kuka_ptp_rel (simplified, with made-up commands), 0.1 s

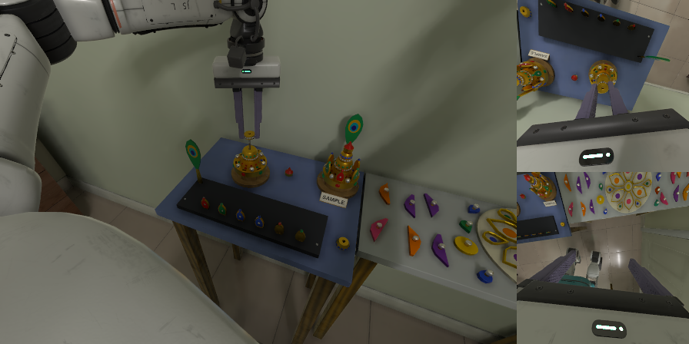R joints 155 25 -126 81 -35 102 -138, 404 -175 362, 0 0 -100, 0 -100 0, 128. L joints 122 55 -119 86 -72 89 65, 497 367 126, 1 0 -100, -63 78 -1, 26. Torso joints 216. Base. Head 38 43. Camera 135 52 437, 58 46 -68, 62 -78 0

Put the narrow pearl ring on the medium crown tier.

L: PTP_REL {A1 -0.38, A2 0.02, A3 -0.07, A4 -0.09, A5 -0.16, A6 -0.37, A7 -0.12}
L: GRIP(21.4)
